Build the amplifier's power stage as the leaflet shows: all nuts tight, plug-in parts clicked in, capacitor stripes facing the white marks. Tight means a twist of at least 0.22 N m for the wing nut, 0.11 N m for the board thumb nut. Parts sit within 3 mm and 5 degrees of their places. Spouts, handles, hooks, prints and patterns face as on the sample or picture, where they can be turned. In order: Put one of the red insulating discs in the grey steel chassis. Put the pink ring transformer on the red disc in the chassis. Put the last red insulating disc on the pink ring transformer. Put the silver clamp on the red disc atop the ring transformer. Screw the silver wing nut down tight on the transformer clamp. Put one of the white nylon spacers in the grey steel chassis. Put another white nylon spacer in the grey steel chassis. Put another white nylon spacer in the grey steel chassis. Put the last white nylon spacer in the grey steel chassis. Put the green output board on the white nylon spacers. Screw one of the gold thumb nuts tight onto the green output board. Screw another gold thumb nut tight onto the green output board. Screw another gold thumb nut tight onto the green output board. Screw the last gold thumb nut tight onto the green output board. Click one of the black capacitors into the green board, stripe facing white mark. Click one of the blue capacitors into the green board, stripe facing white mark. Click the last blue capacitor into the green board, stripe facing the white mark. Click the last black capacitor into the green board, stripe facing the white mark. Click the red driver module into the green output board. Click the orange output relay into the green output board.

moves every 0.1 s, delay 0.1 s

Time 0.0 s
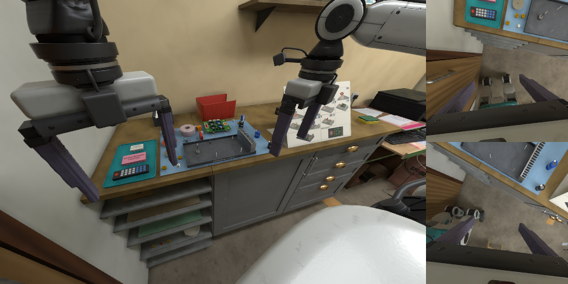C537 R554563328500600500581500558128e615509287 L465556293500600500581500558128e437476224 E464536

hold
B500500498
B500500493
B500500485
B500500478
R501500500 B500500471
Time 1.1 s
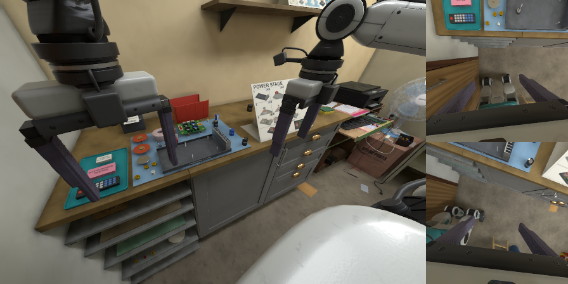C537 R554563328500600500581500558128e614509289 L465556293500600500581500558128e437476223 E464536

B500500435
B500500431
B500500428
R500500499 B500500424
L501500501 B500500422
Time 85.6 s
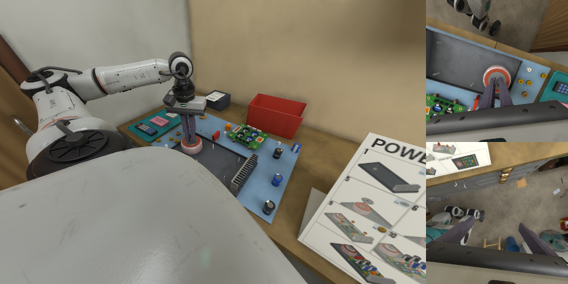C543 R598560166500600500553500415128e553507107 L479596356500600499404501528011e408537330 E558542

L500500499500553500500e500503501
L500500499500553500500
L500500500500553500500
L500500500500552500500
L500500500500552500500
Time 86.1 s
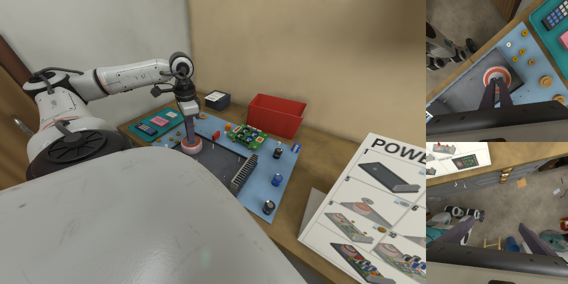C543 R598560166500600500553500415128e553507107 L479596356500600499472501596011e409537330 E558542

L500500500500553500500e500503501
L500500500500553500500
L500500500500553500500
L500500500500552500500
L500500500500552500500e499502500
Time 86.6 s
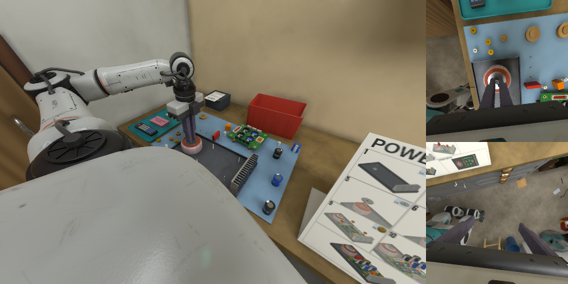C543 R598560166500600500553500415128e553507107 L479596356499600500558501582011e409538331 E558542

L500500500500553500500
L500500500500553500500
L500500500500552500500
L500500500500552500500e499502500
L500500500500553500500
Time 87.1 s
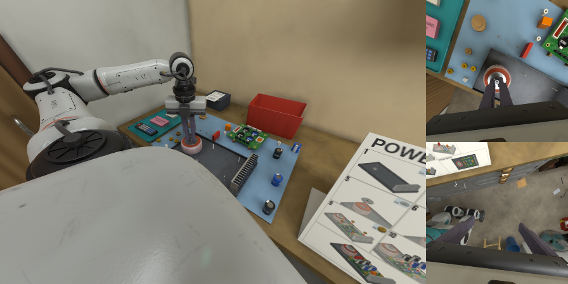C543 R598560166500600500553500415128e553507107 L479596356500600500599501486011e409537330 E558542

L500500500500553500500
L500500500500547500500
L500500500500536500500e499502500
L500500500500524500500
L500500500500515500500
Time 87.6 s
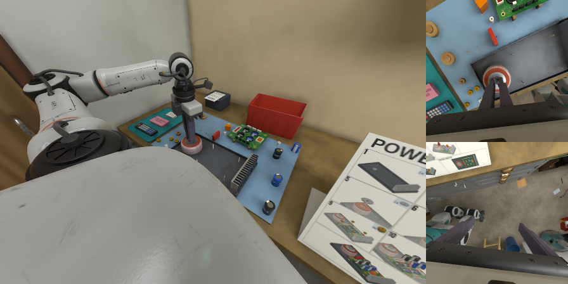C543 R598560166500600500553500415128e553507107 L479596356500600501556500417011e409538330 E558542

L500500500500508500500
hold
hold
L500500500500500500529
hold
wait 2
